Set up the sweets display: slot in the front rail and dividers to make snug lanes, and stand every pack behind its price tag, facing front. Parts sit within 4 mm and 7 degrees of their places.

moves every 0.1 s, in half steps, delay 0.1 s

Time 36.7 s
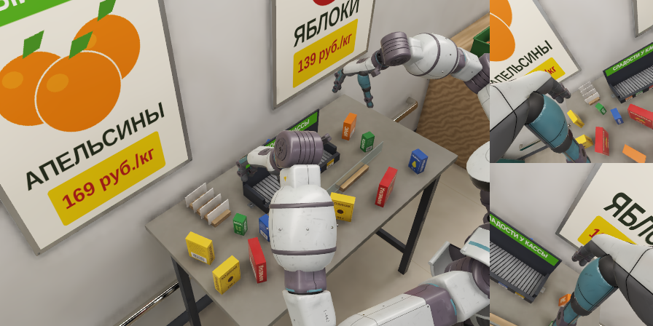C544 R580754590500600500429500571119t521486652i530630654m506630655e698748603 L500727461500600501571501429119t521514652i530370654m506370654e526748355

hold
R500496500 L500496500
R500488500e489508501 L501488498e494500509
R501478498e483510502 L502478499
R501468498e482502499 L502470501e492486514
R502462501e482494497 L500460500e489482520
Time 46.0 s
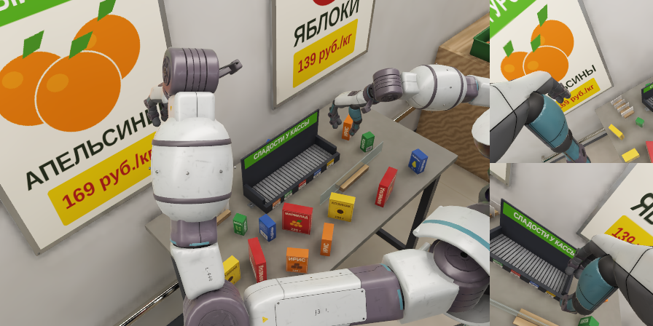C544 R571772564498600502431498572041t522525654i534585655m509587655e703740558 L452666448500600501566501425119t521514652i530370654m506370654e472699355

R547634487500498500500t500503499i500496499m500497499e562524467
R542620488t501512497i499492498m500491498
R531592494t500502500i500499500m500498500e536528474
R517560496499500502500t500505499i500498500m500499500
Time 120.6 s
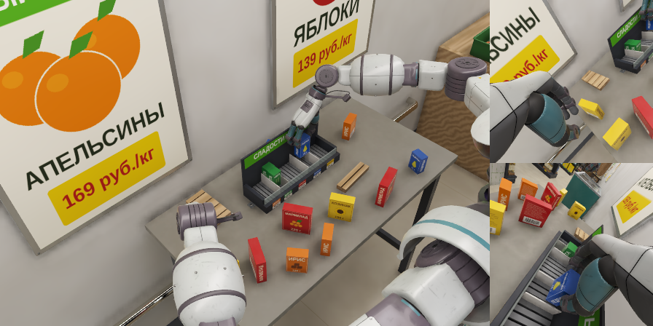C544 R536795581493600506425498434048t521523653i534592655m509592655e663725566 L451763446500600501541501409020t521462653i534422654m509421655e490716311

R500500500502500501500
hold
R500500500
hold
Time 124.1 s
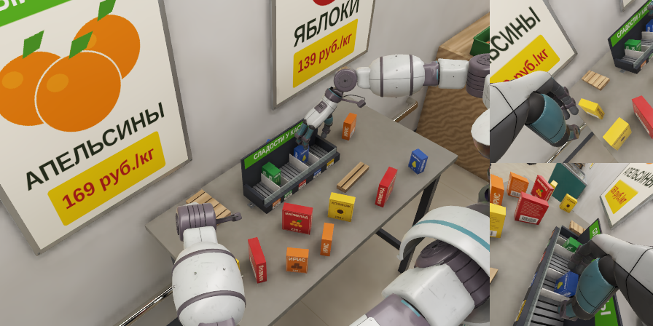C544 R551795580492599508412497453071t521512653i534604655m509604655e679723566 L450763446500600501541501409020t521462653i534422654m509421655e490716311

R636500486496564501500
R634500485496564501500
R634500485494564500500
R634498487494564500500
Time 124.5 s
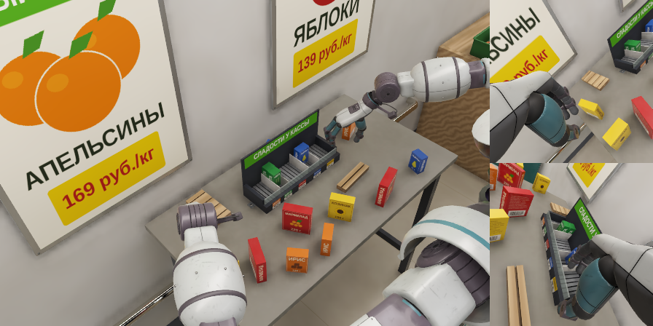C544 R579795577495600508400495496071t522512653i534604655m509604655e712716559 L451763446500600501541501409020t521462653i534422654m509421655e491716311

R634500487494564500500
R635500488494564500500
R633500489494566500500
R633498489496566499500
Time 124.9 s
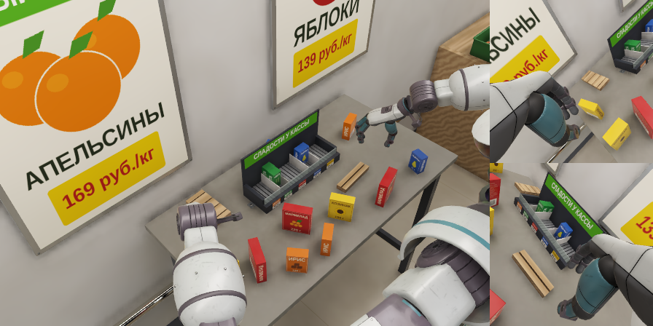C544 R609795574497600505411495546071t521512653i534604655m509604655e744712542 L451763446500600501541501409020t521462653i534422654m509421655e490716311

R633498489496564499500
R635500490494564498500
R624510491494560498500
R608528491495552497500e550484445
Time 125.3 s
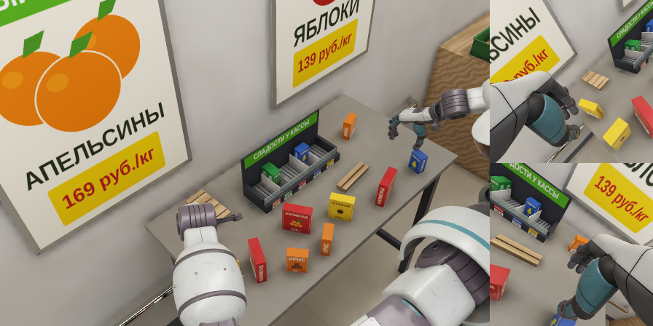C544 R633795572498600503435497576071t521512653i534604655m509604655e757708529 L451763446500600501541501409020t521462653i534422654m509421655e490716311

R574542494497536497500e527498468
R535544499499518498500
R508536502
R499518504
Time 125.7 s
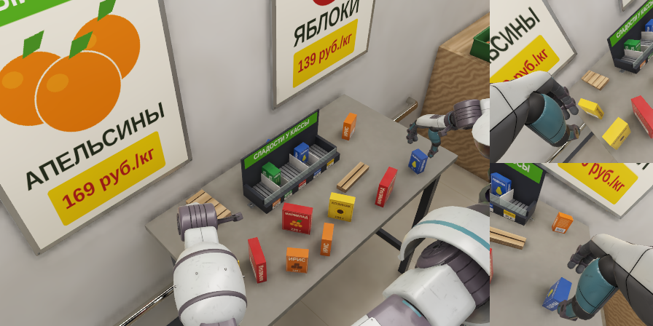C544 R646802570499600501453498588071t521512653i534604655m509604655e764706521 L451763446500600501541501409020t521462653i534422654m509421655e490716311

hold
hold
R501500498
R501502498t500504500i500499499m500498499
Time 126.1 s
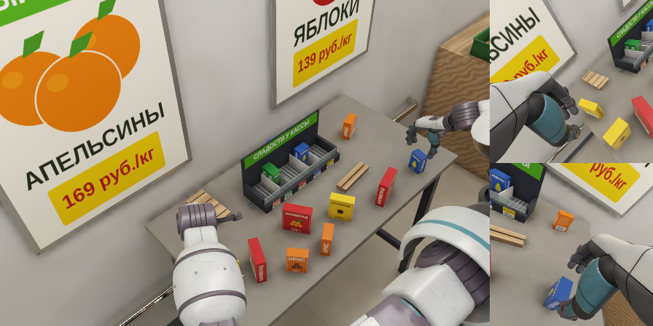C544 R646803571500600501453499588071t521512653i534604655m509604655e763706522 L451763446500600501541501409020t521462653i534422654m509421655e490716311

R501516498500502500500t500507500i500496499m500494499
R499532498500504500500t500510500i500493500m500491500
R499544498500504500500t500511500i500490500m500490500
R500542500t500510500i500489500m500489500
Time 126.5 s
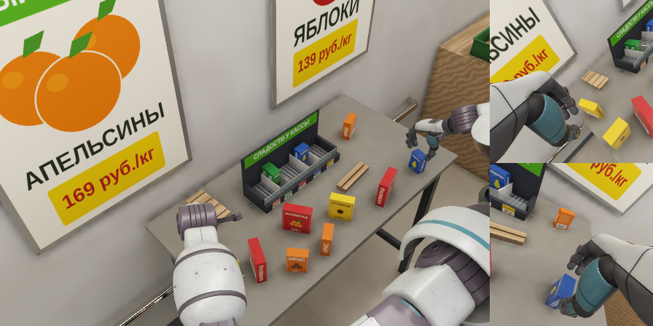C544 R646809570500600501455499589054t522522653i534597655m509596654e762707524 L451763446500600501541501409020t521462653i534422654m509421655e490716311

R502528501t500499500i500489500m500489500
R501516498t500499500i499500500m500499500
Rt500507499i499500500m500500499
Rt501516498i499500500m499500499
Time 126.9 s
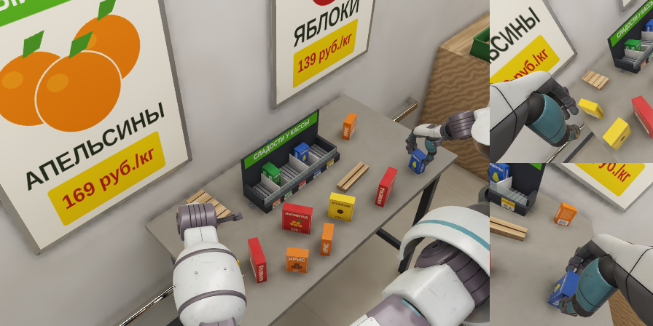C544 R646812570500600501455499589051t521520653i534591655m509591655e761708525 L451763446500600501541501409020t521462653i534422654m509421655e490716311

Rt501516497i500496499m499496498
Rt501514498i500492499m499492499
Rm500491498
R499492502
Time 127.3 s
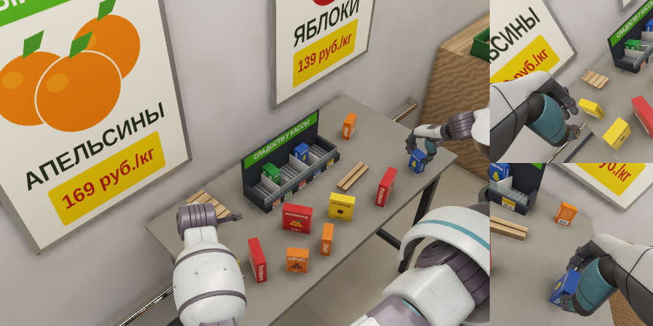C544 R646813570500600501455499589048t522524653i534593655m509593654e760708526 L451763446500600501541501409020t521462653i534422654m509421655e490716311

R498478501t501514498
R479458501500490500500
R448440501498474499500
R413438502498456499500
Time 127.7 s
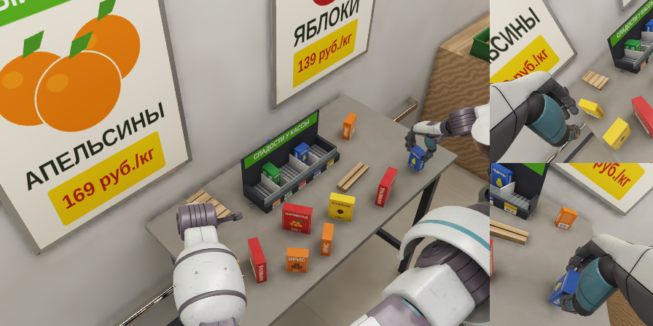C544 R642805570500600501448499585048t522524653i534592655m509592654e760707526 L451763446500600501541501409020t521462653i534422654m509421655e490716311

R385448503500442500500
R371464504500434500500
R366474506499432502500
R365478504499432502500e408518577
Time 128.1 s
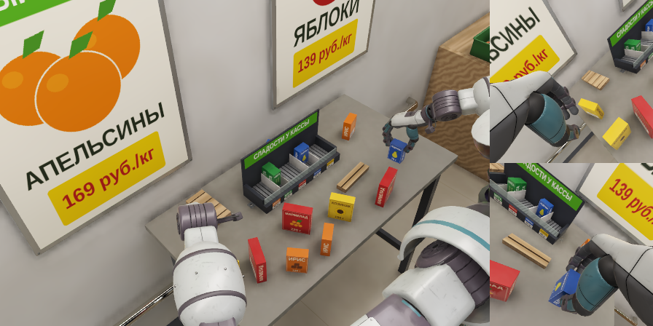C544 R620798570500600501421500561048t522524653i534592655m509592654e753710534 L451763446500600500541500409020t521462653i534422654m509421655e490716311

R365480504499430502500e393512580
R363478504499430502500e382506579
R365482504498430501500
R365482504500432500500
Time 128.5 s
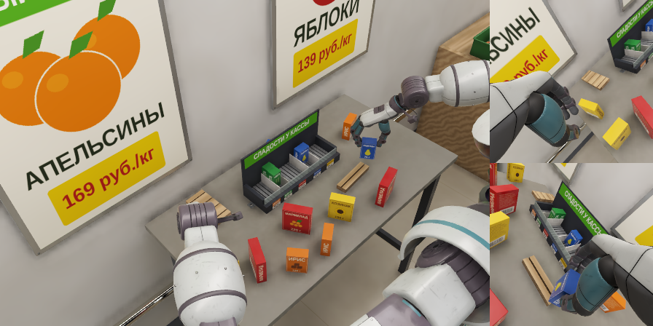C544 R593794571499600500401499517048t522524653i534592655m509592654e732713550 L451763446500600500541500409020t521462653i534422654m509421655e490716312

R364480506500432500500
R363482504499430502500
R365484504499430502500
R369496503499434502500
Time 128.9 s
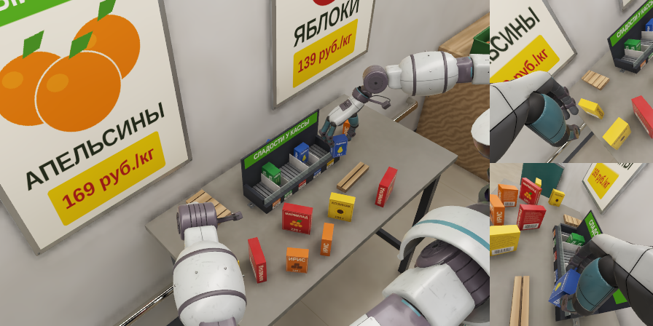C544 R566790572499600500405499469048t522524653i534592655m509592654e703716562 L451763446500600500541500409020t521462653i534422654m509421655e490716312

R379510504500440500500e332526516
R409524501500454500500
R448530501502474501500
R484530500502490501500
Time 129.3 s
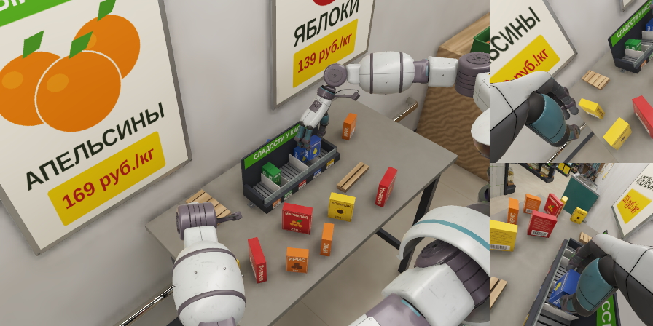C544 R543793573499600499424498435048t522524653i534592655m509592654e668723566 L450763446500600500541500409020t521462653i534422654m509421655e490716312

hold
hold
hold
hold
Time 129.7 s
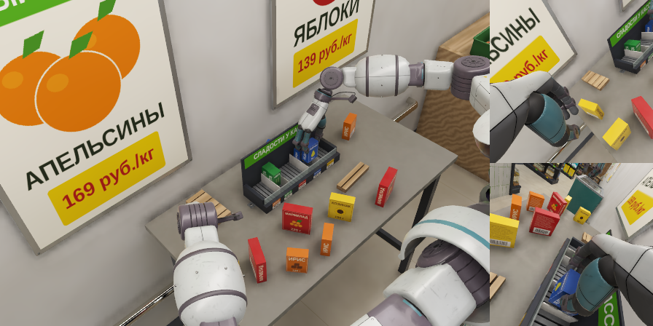C544 R543795573499600499425498434048t522524653i534592655m509592654e667724566 L451763446500600501541501409020t521462653i534422654m509421655e490716311

hold
hold
R503504503497498505500
R507508506491498510500
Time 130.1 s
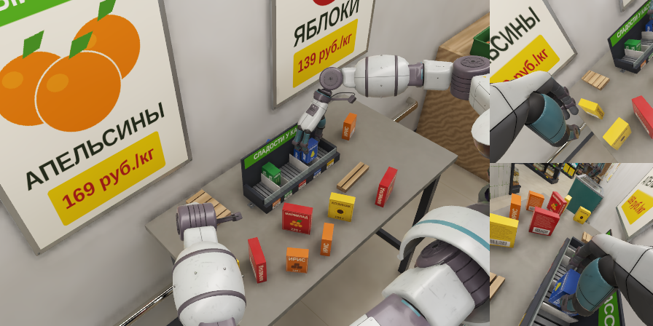C544 R543795573499600499425498434048t522524653i534592655m509592654e667724566 L451763446500600501541501409020t521462653i534422654m509421655e490716311

R508514508489498512500
R506510508491498512500
R505510505494498509500
R505508505498500501500
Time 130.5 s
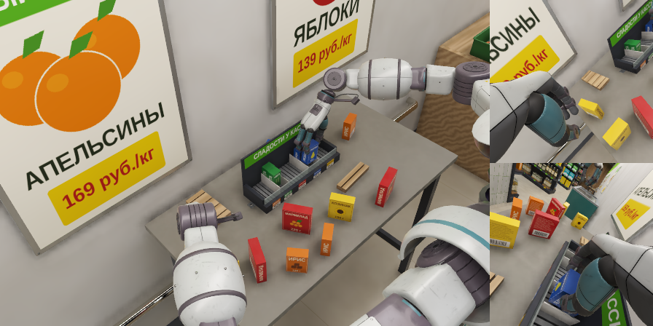C544 R544798574490599492427487433048t522524653i534592655m509592654e670730565 L451763446500600501541501409020t521462653i534422654m509421655e490716311

R499512498503500495500
R490518491511500490500
R488536491513500491500e481492501
R488548499512500495500e484502500
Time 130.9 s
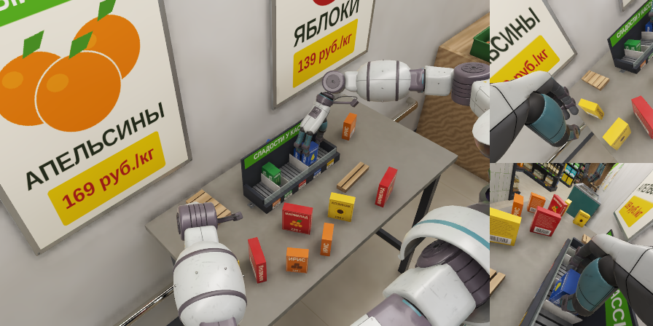C544 R543802574495600497426494433048t522524653i534592655m509592654e667729565 L451763446500600501541501409020t521462653i534422654m509421655e490716311

R484540512508500500500e478510498
R475522525e472510497
R477506525
R485510517
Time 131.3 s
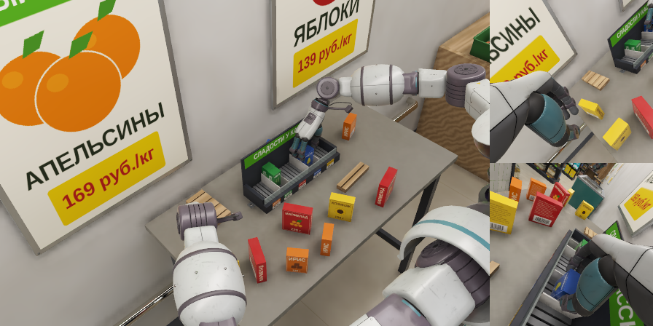C544 R540807577495600501426497433048t522524653i534592655m509592654e663731565 L451763446500600501541501409020t521462653i534422654m509421655e490716311

R492506508502500501500
hold
hold
hold
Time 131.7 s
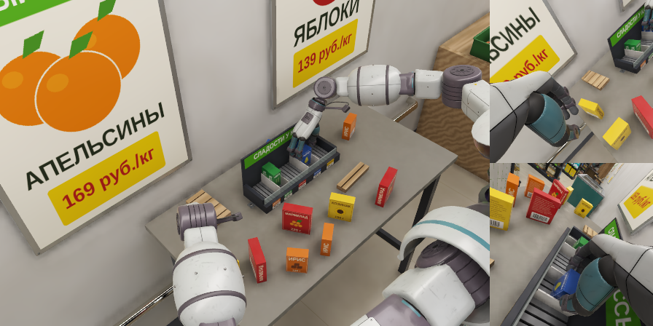C544 R538808578495600501426497433048t522524653i534592655m509592654e660731564 L451763446500600501541501409020t521462653i534422654m509421655e490716311

hold
Rt500507499i500496499m500496499
R500500500t499500500i500499500m500499500
Rt500499500i500501500m500501500
hold
Rt500499500i500501500m500501500
R500496500i500501500m500501500
R500482500t500495500i500506500m500505500
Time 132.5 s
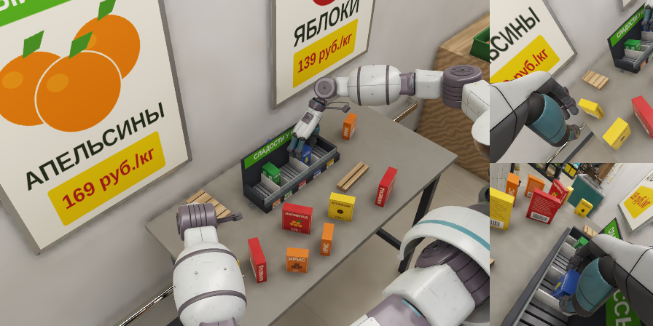C544 R538808578495600501426497433052t522522653i534594655m509594655e661731564 L451763446500600501541501409020t521462653i534422654m509421655e490716311

R500462500t500492500i500509500m500508500
R500424500t500492500i500509500m500509500e509462506
R498392499500504500500e512446509
R491366502500516500500e516432510
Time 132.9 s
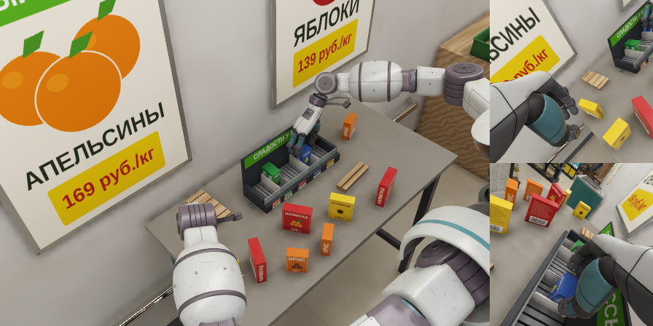C544 R538801578495600501426497433067t522515653i534602655m509601655e662728565 L451763446500600501541501409020t521462653i534422654m509421655e490716311

R485368502499532498500e520432509
R477388510499554498500e525432508
R470418513498570499500e525434507
R467456514500576500500
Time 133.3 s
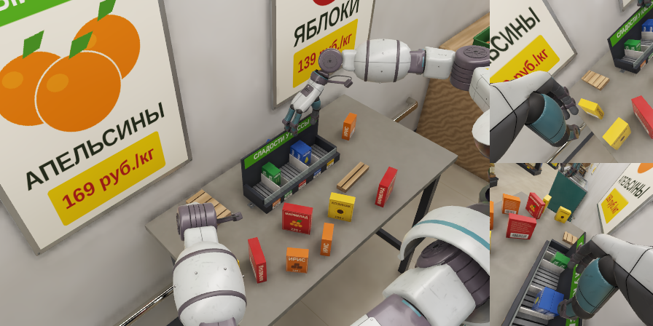C544 R535773580496600502410498456071t522513653i534604655m509604655e667711567 L451763446500600501541501409020t521462653i534422654m509421655e490716311

R467476514500574500500
R468492512500572500500
R470498513499570502500
R470500513501570502500e480490499
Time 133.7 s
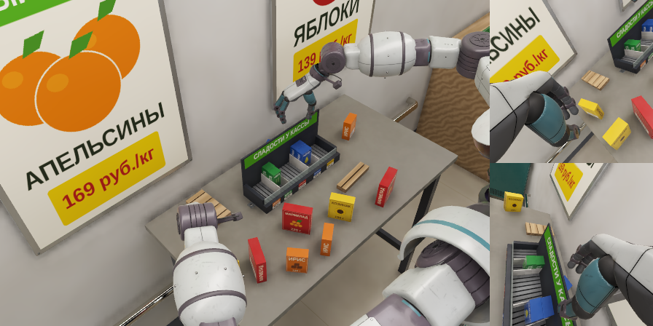C544 R528769583499600502400499506071t522513653i534604655m509604655e666702567 L451763446500600500541501409020t521462653i534422654m509421655e490716311

R470502513502574501500e468524498
R465502514502578501500e451530498
R465504516502580501500e435514496
R462504517502582501500e421498492
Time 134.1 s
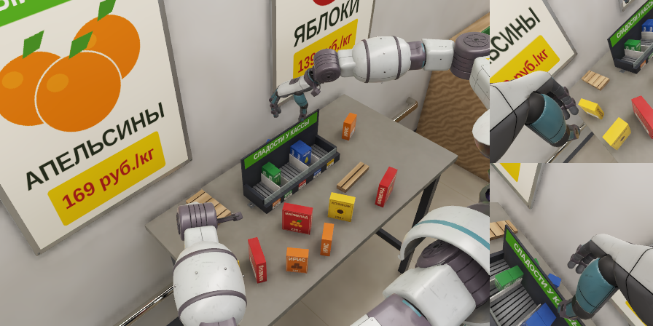C544 R523768585499600502413499549071t522513653i534604655m509604655e661705567 L451763446500600501541501409020t521462653i534422654m509421655e490716311

R463502515502582499500e410494487
R463502515502582499500e399496482
R465506514502582499500e393502476
R465510516502584499500e384506468
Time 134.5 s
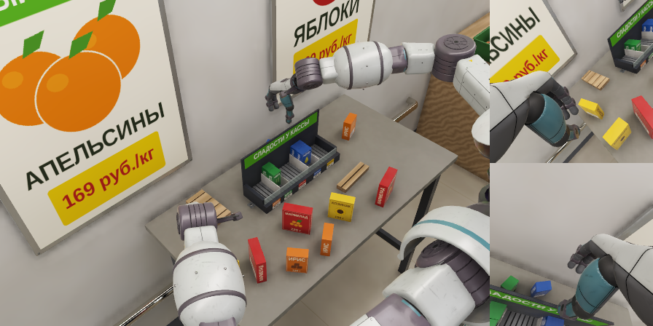C544 R516768588500600501452499588071t522513653i534604655m509604655e645705565 L451763446500600500541500409020t521462653i534422654m509421655e490716312

R465524516502584499500e378514460
R465550514502580499500e378530452
R468590510503572497500e384554447
R473618508503558497500e400568447
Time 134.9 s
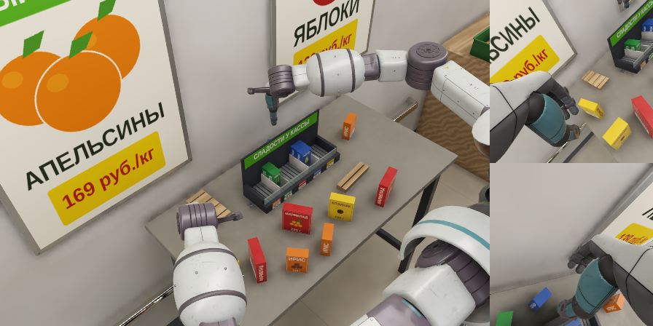C544 R509773591499600500508500600071t522513653i534604655m509604655e622708558 L451763446500600500541500409020t521462653i534422654m509421655e490716312

R485636502501536498500e431576457
R494624500502516499500i500499500e461568469
R500588500502506499500e480548480
R503560497e491532487
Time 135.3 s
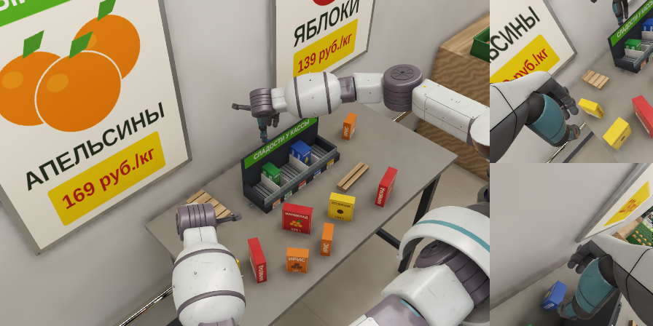C544 R505798593501600501536499593071t522512653i534604655m509604655e607723548 L450763446500600501541501409020t521462653i534422654m509421655e490716311

R502528499
hold
hold
hold
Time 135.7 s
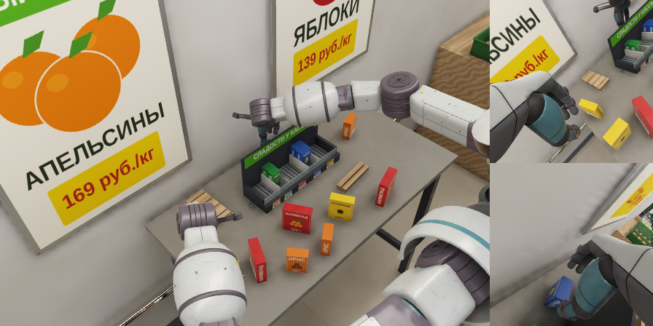C544 R506803593501600502537498593071t522512653i534603655m509604655e606725548 L451763446500600501541501409020t521462653i534422654m509421655e490716311

R501516502500502500500t500501500m500499500
R501532502500504500500t500504500i500496500m500496500
R502546501500504500500t500508500i500492500m500492500
R500542500t500510500i500490500m500490500
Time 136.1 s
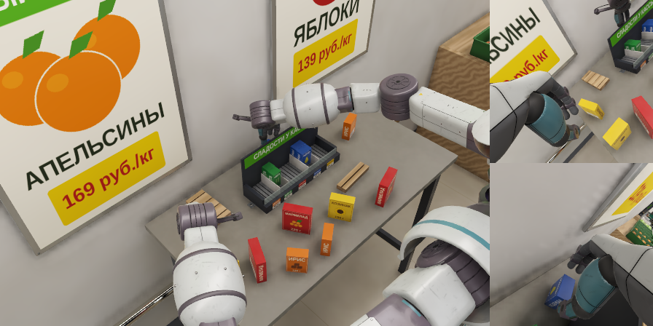C544 R506807593501600501538498593069t522513653i534603655m509603655e606727547 L451763446500600501541501409020t521462653i534422654m509421655e490716311

R500530500500502500500t500511500i500489500m500489500
R500516500t500510500i500489500m500489500
Rt500498500i500497500m500499500
Rt500504499i499499499m499498499
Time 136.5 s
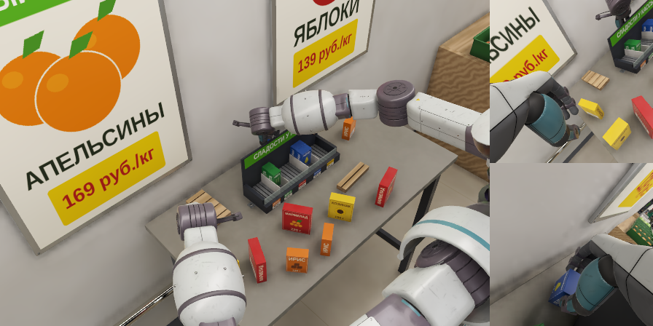C544 R506813593501600501539498592049t521522654i534591655m509592655e604730545 L451763446500600501541501409020t521462653i534422654m509421655e490716311

Rt501510498i499497499m499497498
Rt501515498i499495499m499494498
Ri499494499m500494498
R500492500t501515498i499492499m500492498
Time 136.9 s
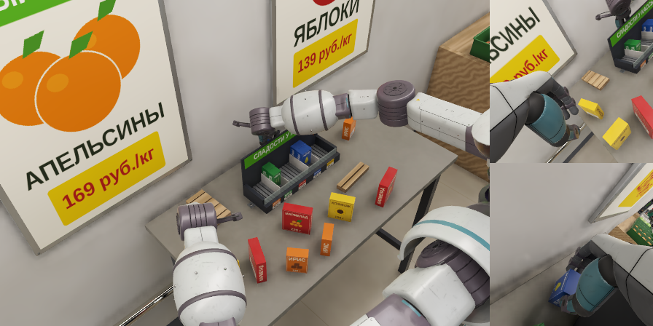C544 R506813593501600501539498592048t522523653i534591655m509592654e604731545 L451763446500600501541501409020t521462653i534422654m509421655e490716311

R500474500t501514498
R499442502e507464512
R499406502e512444518
R500376500e513432520
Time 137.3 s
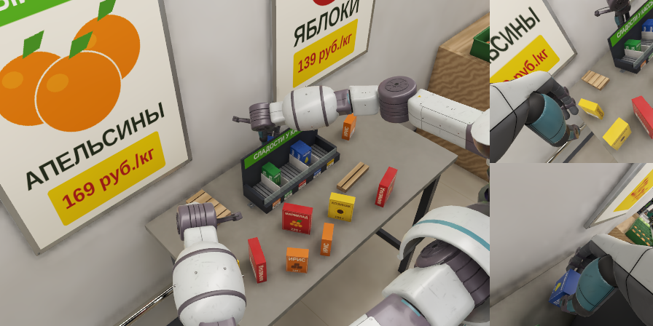C544 R506806593501600501539498592048t522523653i533591655m509591654e605728546 L451763446500600501541501409020t521462653i534422654m509421655e490716311

R501362498498498499500e516428519
R507356498498488499500e531424525
R514356493498470499500e555420535
R528376487500452500500e585430545
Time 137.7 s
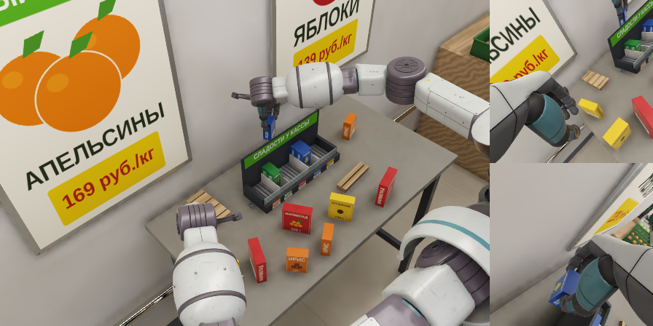C544 R506778592501600501534499594048t522523653i533591655m509591654e609713551 L451763446500600501541501409020t521462653i534422654m509421655e490716311

R538408481500434500500e609448551
R543444478498422499500e624468549
R545474477496418499500e625484543
R543488476498418499500e623496534
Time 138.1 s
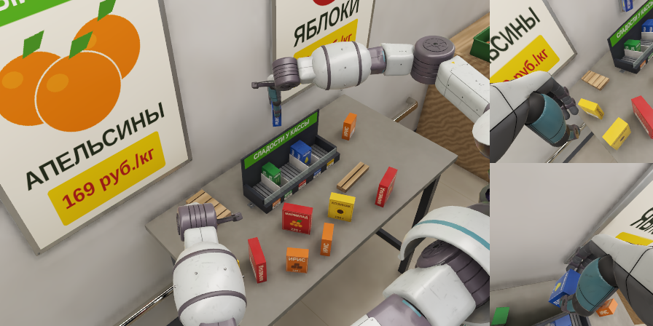C544 R515761588501600502481498598048t522523653i533591655m509591654e635701562 L451763446500600501541501409020t521462653i534422654m509421655e491716311

R544496474498418501500e621504527
R542500474498416501500e614510521
R544502474496416501500e606512515
R543504476496416501500e594514510
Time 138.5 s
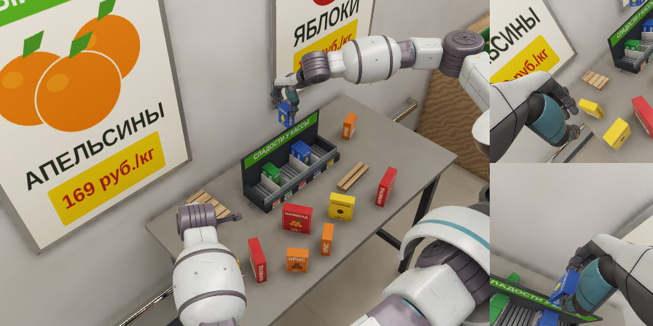C544 R523760582500600502431499572048t522523653i533591655m509591654e657702567 L451763446500600501541501409020t521462653i534422654m509421655e490716311

R543500476496418501500e583514505
R543502476496418501500e570516502
R541500476496420501500e556518500
R541500478498422501500e541522500
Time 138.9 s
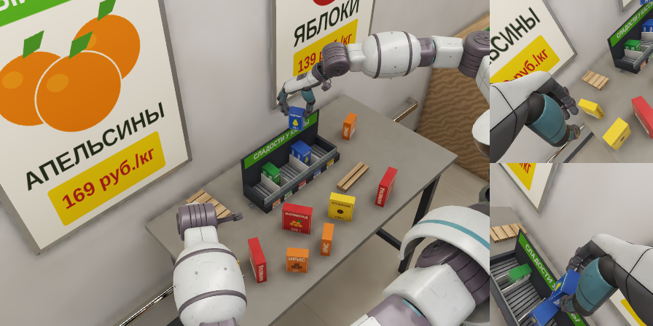C544 R531760578500600501405499530048t522523653i533591655m509591654e669704567 L451763446500600501541501409020t521462653i534422654m509421655e490716311

R539506477498422501500e527530501
R539512477496420501500e513536499
R541522478496418499500t500515498e499540498
R539550477496422499500e488548497
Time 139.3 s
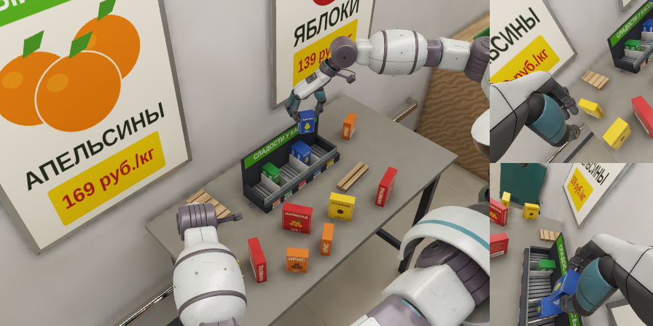C544 R539761573498600501403499476048t522523653i533591655m509591654e675709567 L451763446500600501541501409020t521462653i534422654m509421655e490716311

R535592478496430499500e480560497
R527622484496444499500e479566494
R517632492499466498500e481562493
R507616496499484498500e486552492
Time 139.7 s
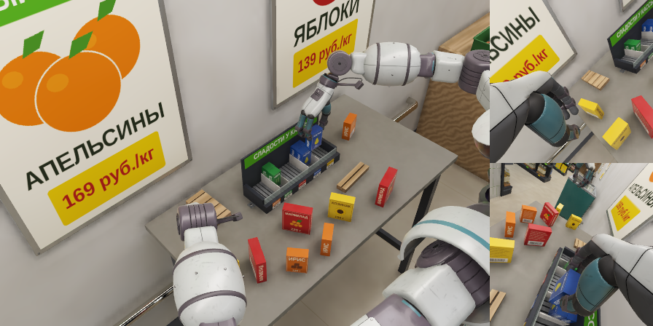C544 R546783569498600499424498436048t521523653i533591655m509591654e672723566 L451763446500600501541501409020t521462653i534422654m509421655e490716311

R503586497e491538496
R501550498e497522497
R500522500e499508498
hold
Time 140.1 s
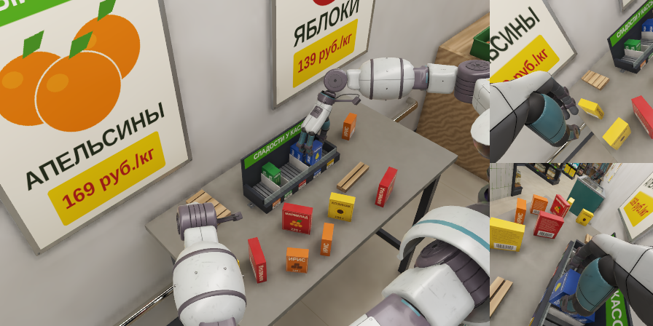C544 R546795569499600499425499434048t521523653i533591655m509591654e671728566 L451763446500600500541500409020t521462653i534422654m509421655e490716311

hold
hold
hold
hold
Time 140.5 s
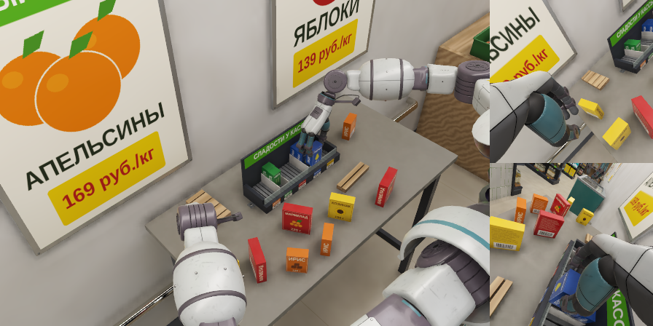C544 R546795569499600499425499434048t521523653i533591655m509591654e671728565 L451763446500600501541501409020t521462653i534422654m509421655e490716311

R500498500
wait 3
R492502514495502505500
R487504528489502510500
R491512527489502510500
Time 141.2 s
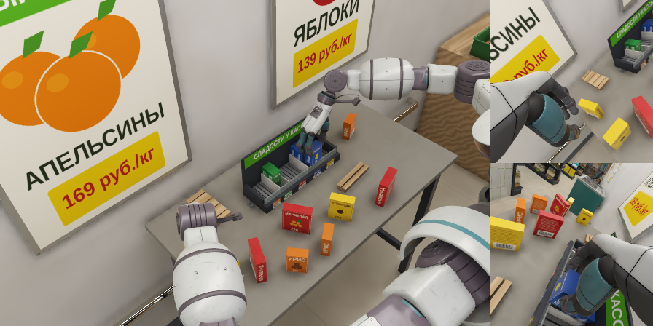C544 R545795570498600498425497434048t521523653i533591655m509591654e670729565 L451763446500600501541501409020t521462653i534422654m509421655e490716311

R498514514492500508500
R504510507
R507508504
R501508498505500495500
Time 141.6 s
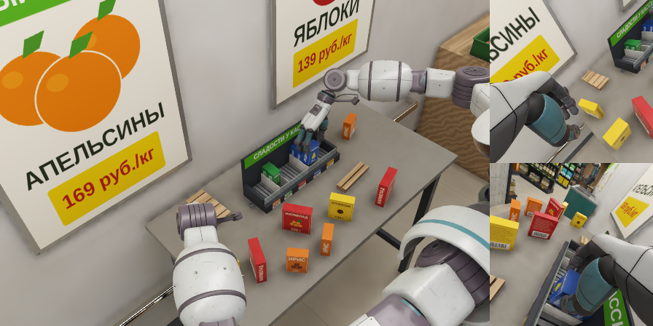C544 R544798573493599491425489435048t521523653i533591655m509591654e670733564 L451763446500600500541500409020t521462653i534422654m509421655e490716311

R494518492509500490500
R488532489511500490500
R492546492508500492500e482502499
R496546493e486506498
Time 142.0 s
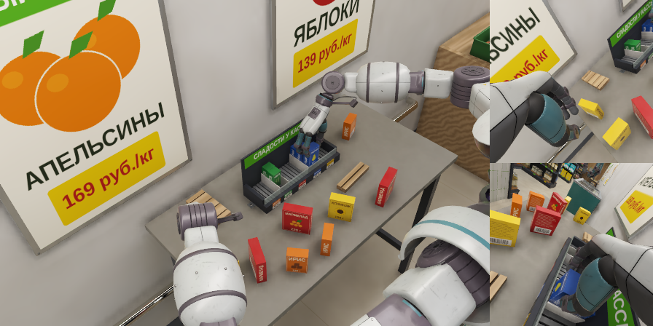C544 R544803573498600497424497435048t521523653i533591655m509591654e667733564 L451763446500600501541501409020t521462653i534422654m509421655e490716311

R499530498
R502516499
hold
R500500500
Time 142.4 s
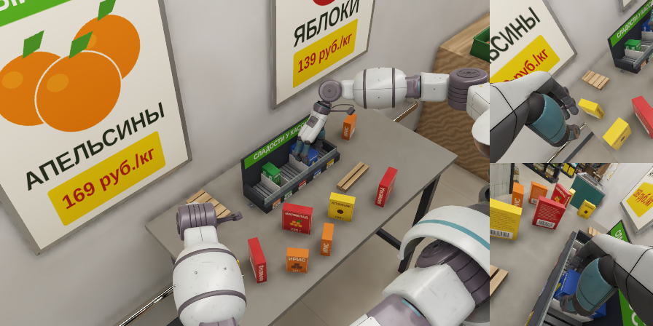C544 R544808572500600498424498435048t521523653i533591655m509591654e666734564 L451763446500600500541501409020t521462653i534422654m509421655e490716311

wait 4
R500502500
hold
hold
Rt500507499i500496499m500497499
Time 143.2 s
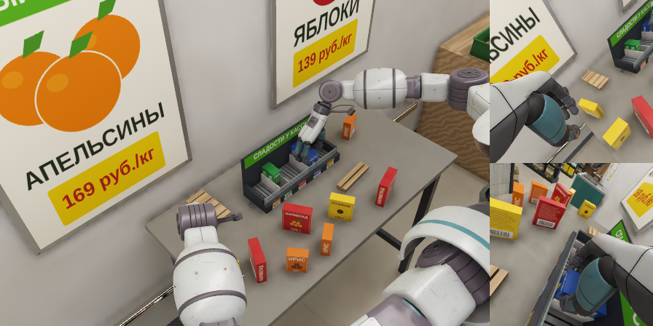C544 R544808572499600498424498435049t521522653i534591655m509592654e666734564 L451763446500600501541501409020t521462653i534422654m509421655e490716311

R499500502t500501500i500500501m500499500
Rt500499500i500501500m500501500
hold
R500500500t500499500i500501500m500501500
R501498498t500499500i500501500m500501500
R504486493500504500500t500495500i500505500m500505500
R507474479500512500500t500492500i500509500m500508500
R521464443500530500500t500491500i500511500m500510500
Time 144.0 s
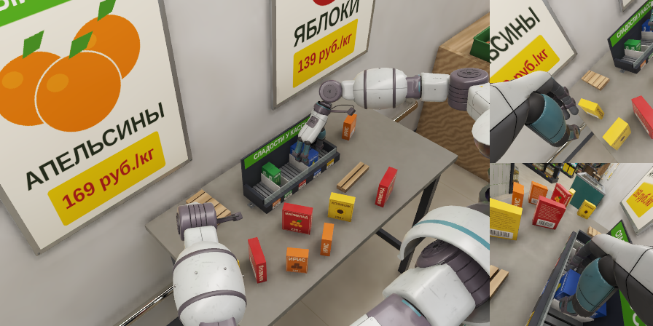C544 R544808571500600498424498435055t521519653i534594655m509594655e667734564 L451763446500600501541501409020t521462653i534422654m509421655e490716311

R536466410501546498500t500490500i500511500m500511500
R542472395502552501500t501490500i500511500m500511500e593456501
R539480398502550501500t501489500i500511500m500511500
R535486404499548502500t500489500i500511500m500511500e564486494
